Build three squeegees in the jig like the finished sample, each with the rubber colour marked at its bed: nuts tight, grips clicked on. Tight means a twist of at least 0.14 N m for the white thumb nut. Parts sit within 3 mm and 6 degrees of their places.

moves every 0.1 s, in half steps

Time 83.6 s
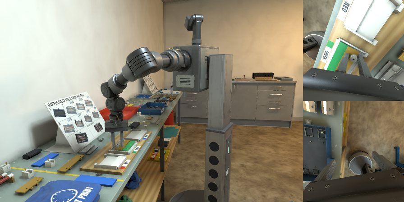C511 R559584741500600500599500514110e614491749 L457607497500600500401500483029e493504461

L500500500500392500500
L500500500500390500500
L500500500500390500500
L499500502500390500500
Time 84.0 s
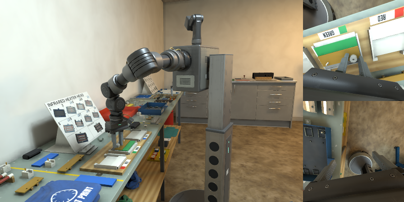C511 R559584741500600500599500514110e614491749 L457607497500600500442500419029e494505461

L500500500500392500500e502506501
L500500500500396500486
L500498500500426500500
L500500500500460500500
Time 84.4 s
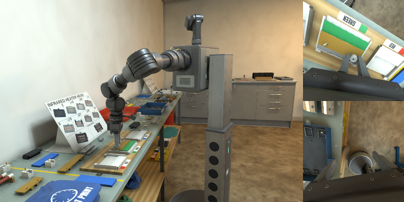C511 R559584741500600500599500514110e613491749 L457607497500600500507500400021e494506461

L500500500500484500500
hold
L500500500500500500493
L500500500500502500504
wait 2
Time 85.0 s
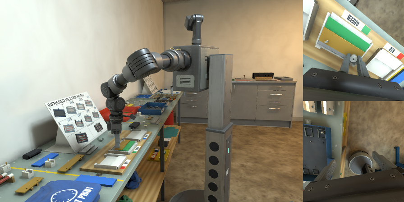C511 R559584741500600500599500514110e613491749 L457607497500600500513500401021e494506461

hold
hold
L500500500500522500500
L500500500500550500500
L500500500500580500500e502502501
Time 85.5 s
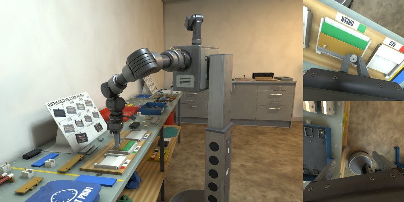C511 R559584741500600500599500514110e613491749 L457607497500600500490500401021e493505461

L500500500500602500500
L500500500500612500500
L502500501500616500500
L502500501500616500500e502500501
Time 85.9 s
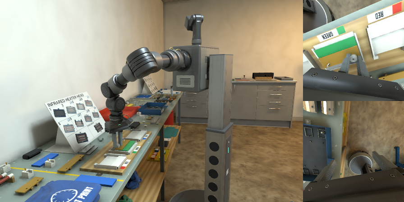C511 R559584741500600500599500514110e614491749 L457607497500600500422500437021e493505461

Re498494499 L502500501500614500500
L500500500500614500500
L500500500500616500500
L500500500500614500500e499500502
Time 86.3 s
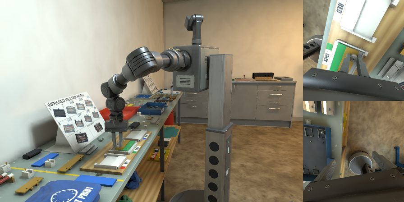C511 R559584741500600500599500514110e613490749 L457607497500600500401500514021e493504461

L500500500500614500500
L500500500500614500500
L501500498500616500500
Re499500502 L501500498500614500500e500502500
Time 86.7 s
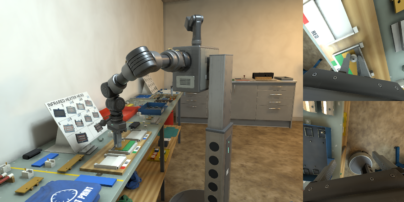C511 R559584741500600500599500514110e613491749 L457607497500600501442500582021e493504461

L501500498500616500500
L500500500500614500500
L503500499500612500500
L502500501500614500500e502500501
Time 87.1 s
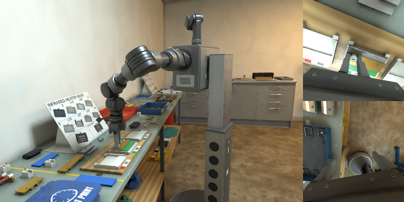C511 R559584741500600500599500514110e613491749 L457607497500600500520500598021e492503461

L500500500500614500500
L500500500500614500500
L500500500500616500500
L500500500500614500500e498500499
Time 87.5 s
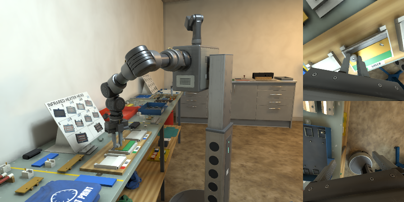C511 R559584741500600500599500514110e614491749 L457607497500600500585500552021e492503462

Re498494499 L500500500500614500500
L500500500500616500500
L500500500500612500500
L500500500500596500500e501500498
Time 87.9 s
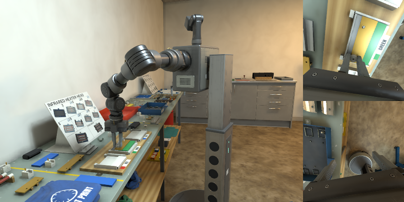C511 R559584741500600500599500514110e613490749 L457607497500600500597500476021e492502462

L500500500500570500515
L500500500500520500508
L500500500500470500500
L500500500500426500500
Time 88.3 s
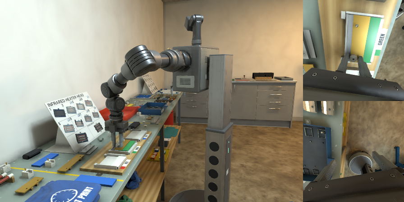C511 R559584741500600500599500514110e613491749 L457608497500600500596500471029e492503462

L500500500500402500500
L500500500500390500500e504506497
L502500501500390500500
L502500501500390500500
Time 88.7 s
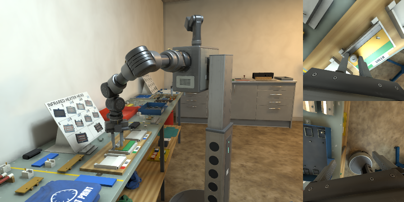C511 R559584741500600500599500514110e613491749 L457608497500600500589500546029e492503462

L501500498500390500500
L500500500500388500500
Re499500502 L500500500500390500500e503506499
L500500500500390500500
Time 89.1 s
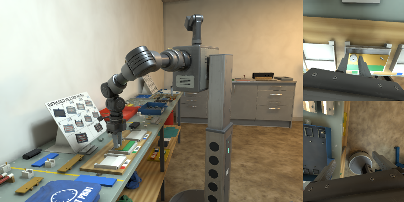C511 R559584741500600500599500514110e613491749 L457607497500600501529499596029e492503461

L498500499499390502500
L503500499498392499500
L502498501500390500500e504506500
L499500502500390500500
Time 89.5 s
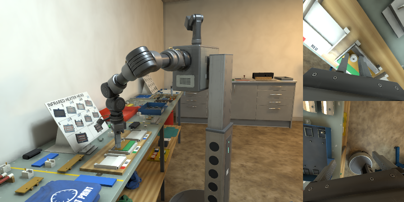C511 R559585741500600500599500514110e613491749 L457608497500600500453500588029e493504461

L500500500500390500500
L500500500500390500500
L500500500500390500500e504506502
L500500500500390500500
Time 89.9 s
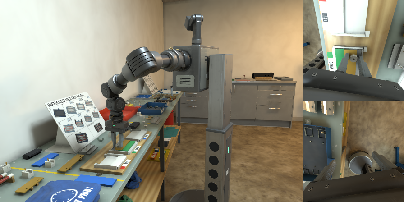C511 R559584741500600500599500514110e613491749 L457608497500600500404500529029e493504461

L500500500500388500500
L500500500500390500500
L500500500500392500500e504508500
L500500500500390500500
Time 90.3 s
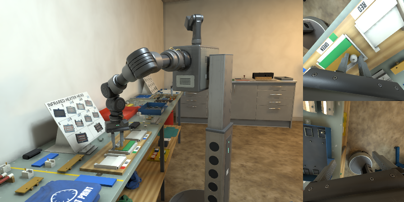C511 R559584741500600500599500514110e613491749 L457608497500600500412500453029e493505461

L500500500500390500500
L500500500500390500500
L500498500500388500500
L500498500500390500500e504508500
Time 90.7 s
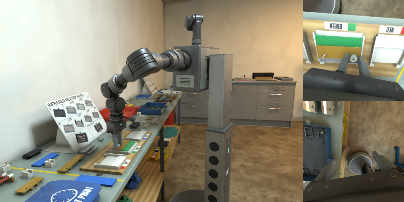C511 R559584741500600500599500514110e613491749 L457607497500600500471500404029e493505461

L500500500500390500500
L500500500500390500500
L500500500500396500479
L500500500500426500500
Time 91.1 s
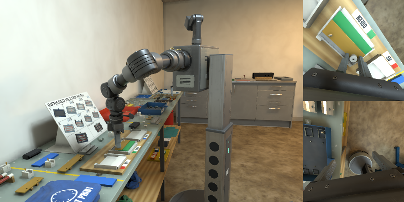C511 R559584741500600500599500514110e613491749 L457608497500600500544500410029e493506461

L500500500500460500500
L500500500500486500500
hold
hold
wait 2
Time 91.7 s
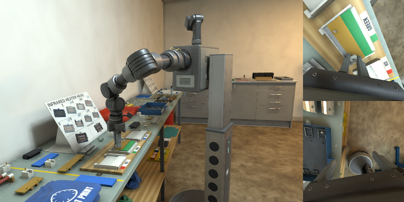C511 R559584741500600500599500514110e613491749 L457608497500600500554500416021e493506461

L500500500500522500500
L500500500500550500500
L500500500502580501500e504502500
L500500500502600501500
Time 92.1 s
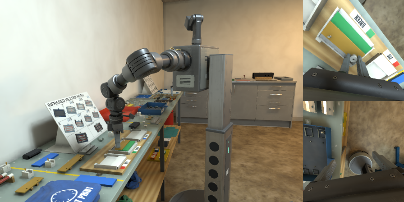C511 R559584741500600500599500514110e613491749 L457608497500600500525500403021e493506461

L500500500500610500500
L500500500500614500500e502502501
L500500500500614500500
L500500500500614500500
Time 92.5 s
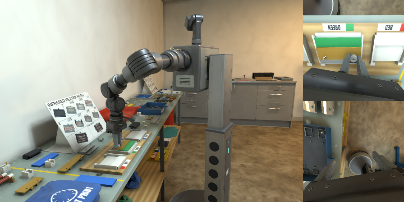C511 R559584741500600500599500514110e613491749 L457608497500600500447500415021e494506461

L502500501500612500500
L502500501501612498500
L500500500501612498500e502500501
L500500500500612500500
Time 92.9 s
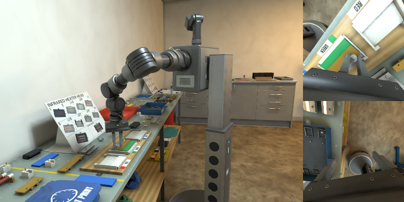C511 R559584741500600500599500514110e613491749 L457608497500600500402500479021e493505461

L502500501500614500500
L502500501501612498500
L500500500501612498500
Re502500501 L500500500500614500500e500502500
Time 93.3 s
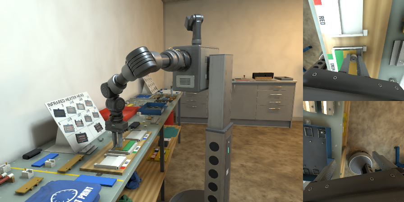C511 R559584741500600500599500514110e614491749 L457608497500600500417500555021e492504461

L502500501500614500500
L502500501500614500500
L501498498498614499500
L501498498498614499500e496498500
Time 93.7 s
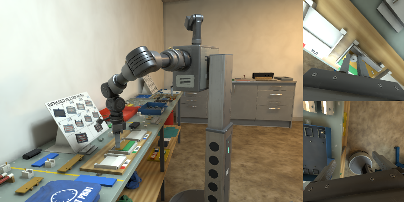C511 R559584741500600500599500514110e614491749 L457608497500600500483500599021e492503461

Re498494499 L501500498498614499500
L502500501500614500500
L500500500500614500500e498500499
L500500500498612499500
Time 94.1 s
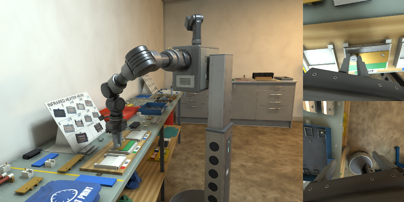C511 R559584741500600500599500514110e613491749 L457608497500600500560500580021e492503462

L500498500498612499500
L503498499500610500500
L503500499500588500500
Re502500501 L503500499500560500500e503504499
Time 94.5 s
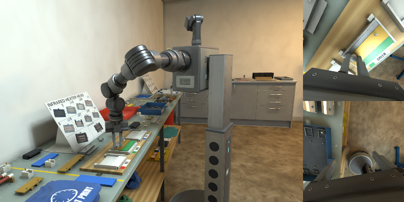C511 R559584741500600500599500514110e613491749 L457608497500600500598500520021e492502462

L502498501500532500500
hold
hold
hold
L502498501501500498515
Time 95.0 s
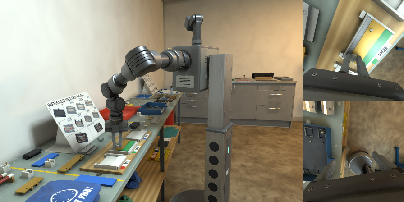C511 R559584741500600500599500514110e613491749 L457608497500600500600500507020e492503462

L502498501501500498514
hold
hold
hold
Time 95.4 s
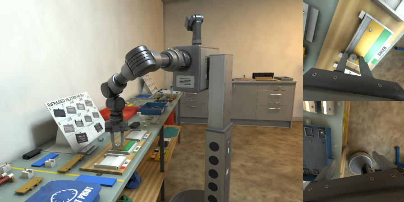C511 R559584741500600500599500514110e613491749 L457607497500600500600500507034e492503462

hold
L500482500500498500500
L501448503500494500500
L502432529500486500504
L503442572500476500500
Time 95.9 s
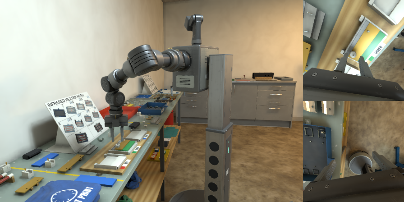C511 R559584740500600500599500514110e613491749 L457599499500600500599500512034e494502460

L503462610500470500500
L503484630498468499500
L504498637498466499500
L505502639500466500500
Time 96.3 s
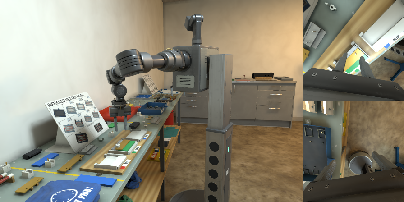C511 R559584741500600500599500514110e613491749 L458594524500600499594500533038e477506471

L506500638503466499500e386520605
L508500638501466498500e387508622
L510498638500466500500e391488641
L516500636500468500500e403470653
